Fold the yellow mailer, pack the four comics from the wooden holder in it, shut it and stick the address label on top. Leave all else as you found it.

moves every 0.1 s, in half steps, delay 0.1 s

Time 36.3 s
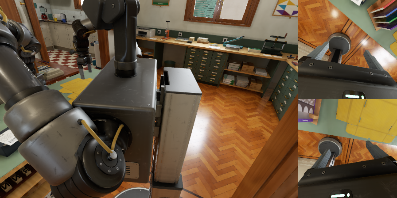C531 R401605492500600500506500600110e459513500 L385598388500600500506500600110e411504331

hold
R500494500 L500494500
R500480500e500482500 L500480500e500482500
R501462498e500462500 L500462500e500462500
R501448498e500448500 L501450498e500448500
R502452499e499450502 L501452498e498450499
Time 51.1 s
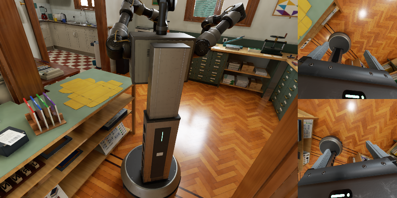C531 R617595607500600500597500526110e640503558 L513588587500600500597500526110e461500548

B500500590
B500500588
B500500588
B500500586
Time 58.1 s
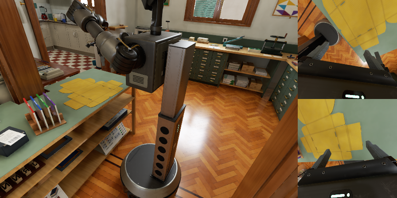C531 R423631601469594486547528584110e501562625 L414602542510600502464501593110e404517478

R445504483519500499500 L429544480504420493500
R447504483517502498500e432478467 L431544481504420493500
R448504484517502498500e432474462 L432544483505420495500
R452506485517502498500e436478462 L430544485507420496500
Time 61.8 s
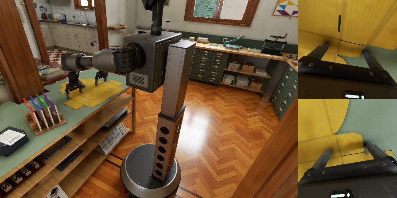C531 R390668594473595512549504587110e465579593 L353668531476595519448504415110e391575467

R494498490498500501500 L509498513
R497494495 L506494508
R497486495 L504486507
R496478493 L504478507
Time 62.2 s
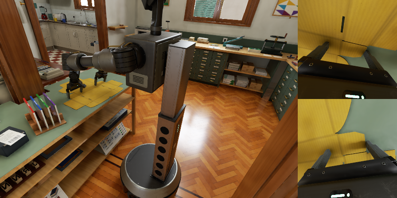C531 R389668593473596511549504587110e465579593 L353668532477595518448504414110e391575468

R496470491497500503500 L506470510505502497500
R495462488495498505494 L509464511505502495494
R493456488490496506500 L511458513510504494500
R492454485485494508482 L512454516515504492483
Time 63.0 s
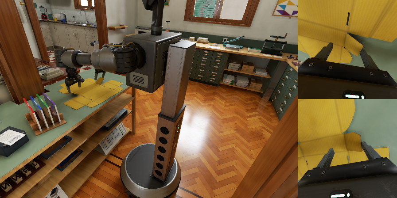C531 R388653591466594501546515588081e470572601 L355654534483594529446515417081e386567459

R479494463474492511500e515510513 L525492538523508484500
R476506458472492511485e512516508 L528504543523510484484
R478516461472492511500e515524506 L524512542524510482500
R482524468474492511485e516530509 L521524535524510482485
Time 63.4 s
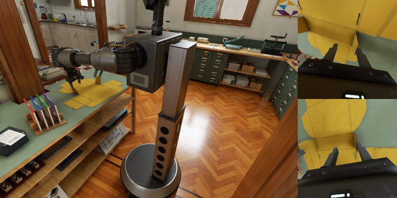C531 R385648585459590488540530587052e472573603 L358648539490590542443530423051e384567456

R485534473476492510500 L515534529519506483500
R482534476481494509493 L516538525516506486494
R478522473488496507500 L514528531
R483524470 L517524528
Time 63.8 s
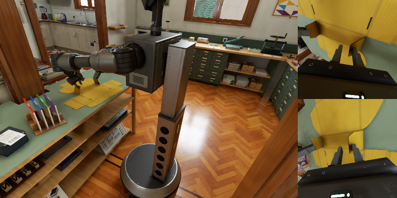C531 R381653580454585474534543584030e473578603 L361653545501585552443543430030e385573455

R488530470 L521528529
R487536473 L518536526
R487538480 L513538522
R490536485 L508536517
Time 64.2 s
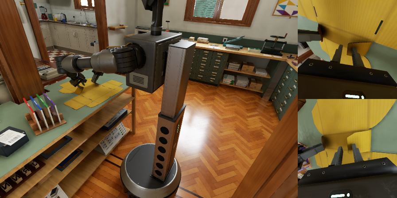C531 R379659574454584473533545583030e470582597 L365659550501585553443545431030e389578461

R492530490 L506530510
R496526493 L505526505
R499520496 L503520503
R502506501501500498500 L501506498
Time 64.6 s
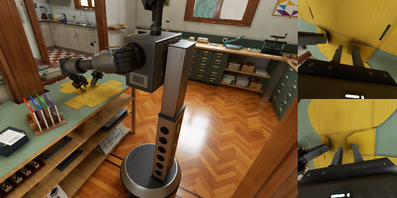C531 R378664573454584473533545583030e468585594 L366664552501585553443545431030e391581463

R516474509502502492500 L501474482493498496500
R535440516502504484511 L502440461485496494511
R558418516504504478500 L514418442477496494500
R578424503507502473528e516434540 L536424431474498495528
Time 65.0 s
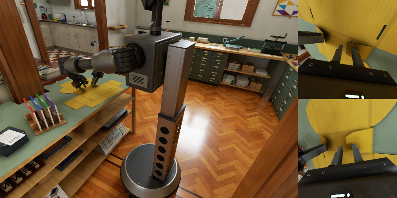C531 R381658574458587475537542583034e470579599 L366658548502587549445542427035e387574459

R598452490508502471500 L557450420471498494500
R611480483509502469520 L568480413469498491519
R620510479509500467500 L574508406467500491500
R621522484509500467519 L575524402467500491519
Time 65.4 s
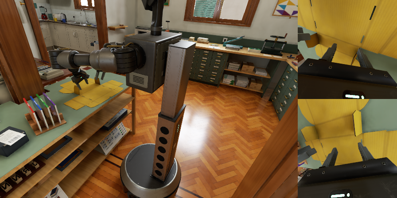C531 R399650572474594480544530584075e474573606 L376650533505594532448530420074e383567452

R623532484510500465500e511494511 L574532398465500492500
R625534485509502467519e508488510 L574534398465498492520
R625534483509502467500e504476509 L574534398467500493500e498504491
R620534486509502467505e502480507 L571534401469500491505e498494493
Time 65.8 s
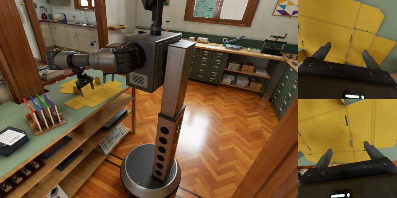C531 R422656569494599486549515586108e477572608 L390656515510599512450515415108e383568449

R586524489506500477500e498486501 L551524429477500494500e498488499
R549514495504500485500e500494500 L530512459485498496500
R519504499 L511504484
hold
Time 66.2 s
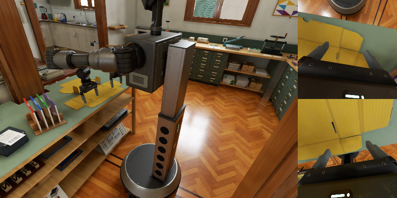C531 R436660568507599490551505586110e476570608 L398660503513599499450506413110e382566449

R502500499
hold
hold
R502526499 L506524502
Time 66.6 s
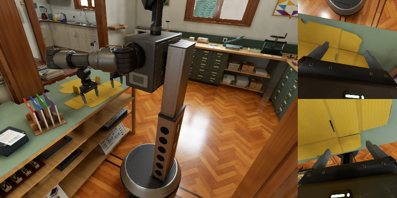C531 R437660568508599490551505586110e476570608 L398660503513599498450505413110e382567449

R503548497498498499500 L508546502
R503554497 L508554500
R499536498 L504536501
R497518495 L505518504
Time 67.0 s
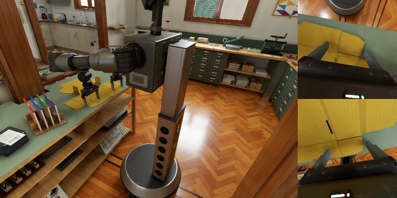C531 R437668567508599489551505586110e476575607 L400668503513599498450505413110e384572451

R497506489 L508506508
R494502486 L507502512
R493502488 L507502512
R494500492 L504500509
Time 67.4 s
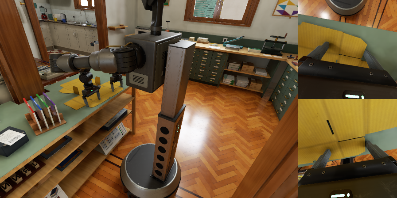C531 R436669565508599490551504586110e475576605 L401669504513599498450504413110e384573453

R495494495 L504494507
R495486495 L504486507
R496478493 L504478507
R496470491495500503500 L506470508505500497500
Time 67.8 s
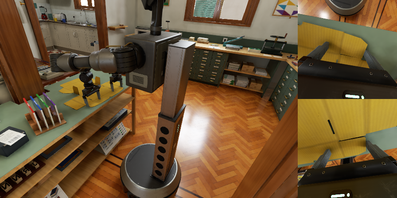C531 R436667566509599490551504586110e475575605 L401667505513599497450504413110e384572453

R495464488495500505494 L506464510507500496494
R491458487490502508500 L507458512512500493500
R489454487485502510483e520478524 L508454515515498492482
R488456482480502511500e527480528 L511454520520498489500
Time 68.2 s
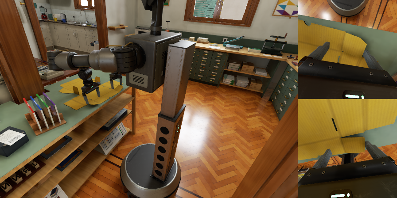C531 R436660565506599487552508585095e477571608 L401660505515599501451508413094e382568449

R484460475478500513485 L515462527522498487486
R485470473475502514500 L517472528525500486500
R477480464473502515484 L521482537525500484484
R477490463473502515500 L522490539526498482500
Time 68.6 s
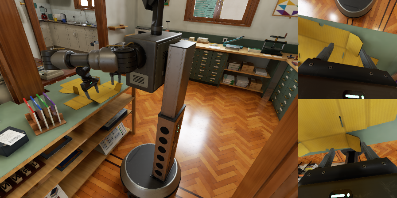C531 R434651562499597477552521583068e482568613 L402651508519597512453520414068e381565442

R474502458471500515484 L525502544528498481484
R477512463470500512500 L522514539528498481500
R478522467470502512486 L520522534526498480485
R481532470474502511500 L516526531522498481500
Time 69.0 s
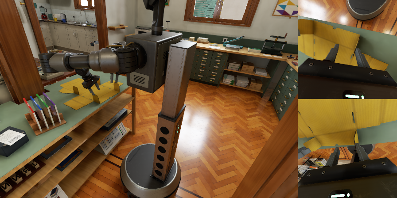C531 R430649555490592462550537578036e486572615 L407651514528592527457537418038e381570438

R484538475481504509494 L512514530518498486492
R485526471486502506500 L517520528512500493500
R488526470 L520524526
R486530469 L518532526
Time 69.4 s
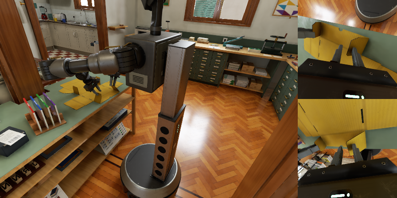C531 R427655550486588454550546573030e487579614 L409655520533588535460546421030e382576437

R485536473 L516536525
R486536482 L511538522
R492534485 L510534517
R494530490 L508532510
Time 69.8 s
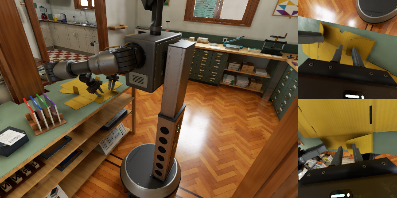C531 R425662546486588454550547573030e484584610 L412662524533588535460547421030e384581441

R496528491 L507528506
R497520495e495506495 L503520503
R498506499501498502500 L500506500500498500500e499498502
R502472509507486506500 L496470493494488498500
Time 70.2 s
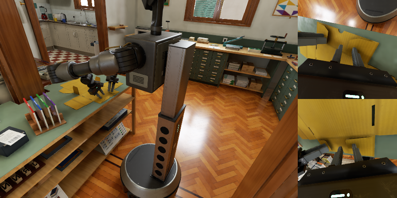C531 R424665545486588454549546574030e483585609 L412664525532588535460546421030e384582443

R502434521513474512503 L490430483486478498503
R498412529519464516500 L484404475482468499500
R494418523518458517513 L487408472478462498516
R482444514517452519500 L490434470472454494500
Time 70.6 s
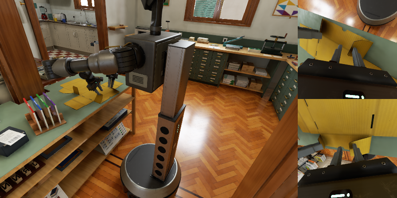C531 R424652550486591460529542586043e482574612 L410651521527591532476538411046e382573440

R469468508516446523511 L487458472469448493513
R460486503518442524500e465462478 L487478473467444493500
R456492502518440526510e461464475 L489482474465440492513e500468521
R457492498518440526500 L493484473465440492500e500456529
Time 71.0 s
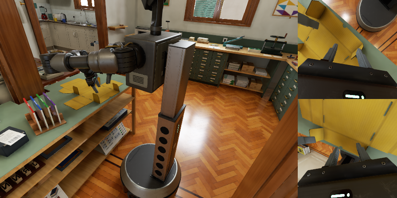C531 R417647551486593465490533594064e476567608 L408645516522595521511519402073e381567443

R457494498518440526512 L493484473465440492509e501448534
R452502493518440524500 L492488477466440495500e504446532
R445514489517440521516 L489492478469438500504e507446529
R437532479517440519500 L488498482472438505500e505450533
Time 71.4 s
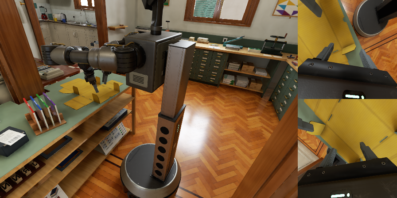C531 R409648549484594470450519585090e468562602 L407642511520598508548498413086e381557448

R431542473518438517518 L488500484473436509503e512456539
R428552468519438516500 L489502489473438513500e514464545
R430550468517440513504 L489502489475440514500e514472541
R448538477512456510500 L491500493482456512500e513478535
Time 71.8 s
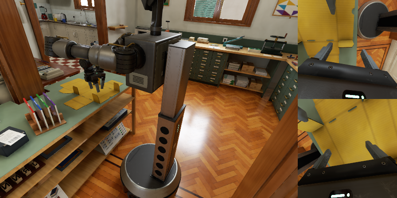C531 R395656544486596474420504559110e457564585 L404642509511599498579490440089e384550455

R473522486507476506500 L497502495490474506500e509484521
R491508495503492503500
hold
hold
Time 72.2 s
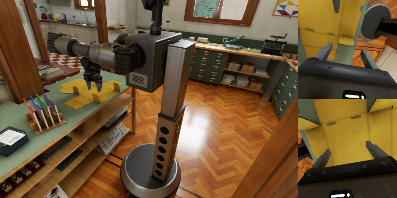C531 R392659542487596476413500550110e453565579 L404643508509599495586490450089e385548458

R500500500 L500500500
hold
R499514498 L502518499
R495536495 L505550497
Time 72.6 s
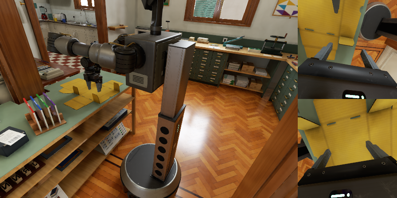C531 R391660542486596476414500550110e453565579 L404643508509599495586490450089e385548458

R494554490 L507580496
R494554492 L503588497
R495542495 L500576500
R499532498 L493556502
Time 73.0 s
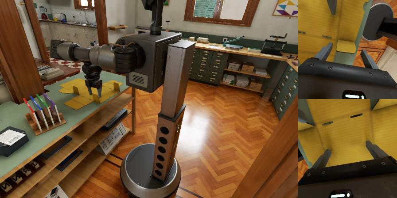C531 R390668541486596476414500550110e453572575 L404658507509599494586489450089e385560460

R502526499 L489532509498500499500
L480514513495500495500
R502526499 L473498515493500488500
L473490513489500480500
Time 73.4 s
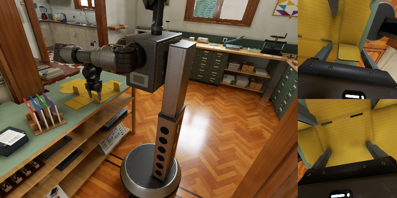C531 R390668541486596476414500550110e452572574 L402662509513599492585485450089e387562463

L473484515486500475500
L470484517486500475500
L465480521491500481500
L458480526
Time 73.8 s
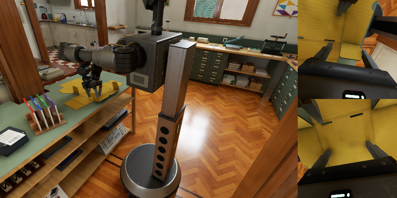C531 R390668541486596476414500550110e452573574 L399658511528595484582467452090e391562471

L453480528503500505500
L448480529510500517500
L446484529515500527500e487466480
L444488528518500532500
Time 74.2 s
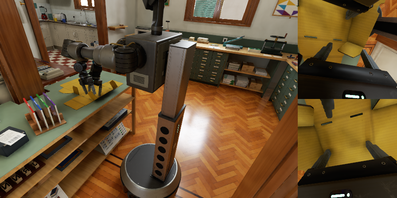C531 R390668541486596476414500550110e452573574 L391653516522597487583474451090e391558473

L446494529520500533500
L448502529517500530500
L453510526514500525500
L461516522510500517500
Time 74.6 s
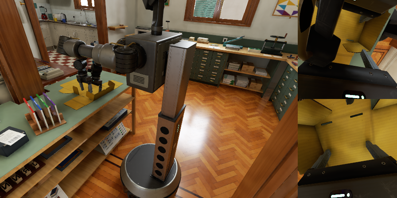C531 R390668541486596476414500550110e452573574 L383651520505600497586494449089e390554470

L473518515508500510500
L483516508
R505504504
R508466515
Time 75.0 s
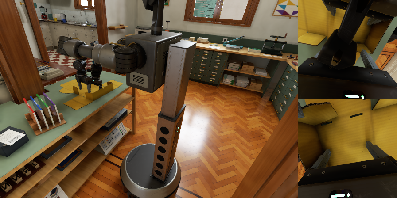C531 R390668541486596476414500550110e452572574 L380652522501600499586499449088e390555470

R512426524
R510392530e516416554 L501510498501500504500
R517390521
R526394509
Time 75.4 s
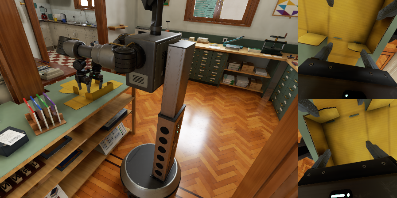C531 R393652546486596476414500550110e455560583 L379652522501600499586499450088e390555470

R542424489
R564466470
R563500466
R540508476
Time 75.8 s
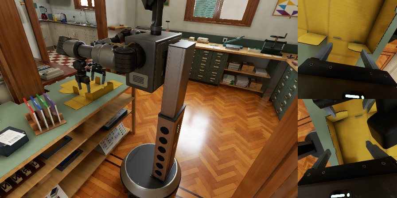C531 R403643542486596476414500550110e460554591 L379652522501600499586499450088e390555470

hold
R501502498
hold
hold
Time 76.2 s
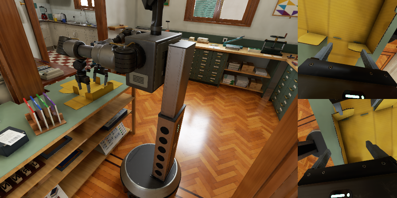C531 R405643541486596476414500550110e460555592 L379652522501600499586499450088e390555470

hold
R492540492 L501510498
R483580481e482552468 L502510499
R471608477499500498500e473570449 L503508497
R464604482497502495500 L503508497
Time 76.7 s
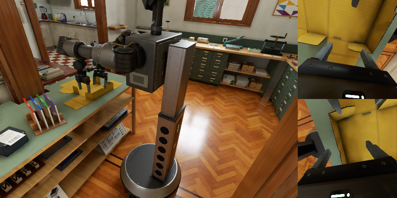C531 R402655538487596476414501550110e457562587 L380652522501600499586499449088e389555469

R468584489
R479564494497500497500
R487544501499500498500
R493536502 L498504499
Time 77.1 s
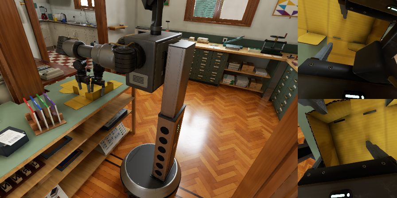C531 R398668537489596474414504551109e454572579 L380652522501600499586499450088e389555469

R496526501 L486478506503500505500
R498526501 L464452519504500507500
L436446536508500510500
L418466548508500515500
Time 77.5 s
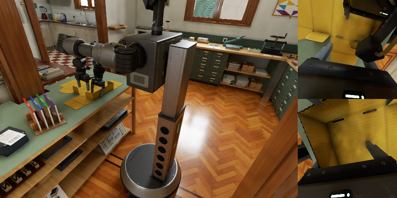C531 R397668537487596476414501551109e454572578 L375645525496600502586504450089e390550470

L406498553511500520500
L405522557513502520500
L419552546510500517500
L438574537507500512500
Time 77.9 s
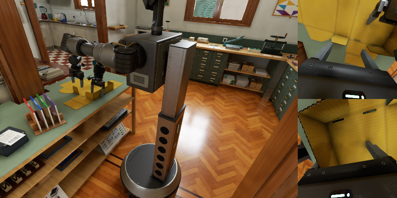C531 R397668537486596476414500551109e454572579 L359646534485598509585518450089e394555477

L463584523
L477582514
L495566505
L503548497
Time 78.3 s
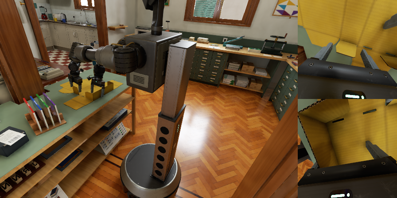C531 R397668537486596476414500551109e454572579 L355660537482598510584521450089e399568483

L510524492501500502500
L515504490503500505500
L522492487504500507500
L527488485506500508500
